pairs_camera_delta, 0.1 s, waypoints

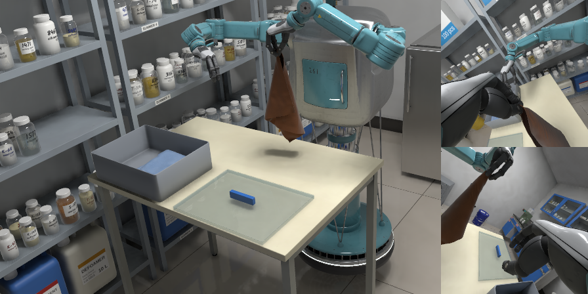R -21 -261 1958, 29 96 7, 21 1 -98, 31, tips 15 24 124, 21 70 125, 4 70 125. L 202 -338 1833, 2 76 65, 93 21 -29, 0, tips 14 -43 124, 22 -51 126, 4 -47 124. Base. Camera 953, -12 -89 -44

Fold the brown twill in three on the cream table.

R: position x=+15 y=+28 z=+17 rotation rx=-1.1 ry=-8.8 rz=-4.9 grip=-1 thumb thumb_x=+0 thumb_y=+0 thumb_z=+0 index index_x=+0 index_y=+0 index_z=+1 middle middle_x=+0 middle_y=+0 middle_z=+0 | L: position x=+8 y=-4 z=+3 rotation rx=-4.2 ry=+10.0 rz=+10.2 thumb thumb_x=+4 thumb_y=-30 thumb_z=-15 index index_x=-3 index_y=+23 index_z=-11 middle middle_x=+1 middle_y=+8 middle_z=-5 | base forward=+0 left=+0 turn_left=+0.0
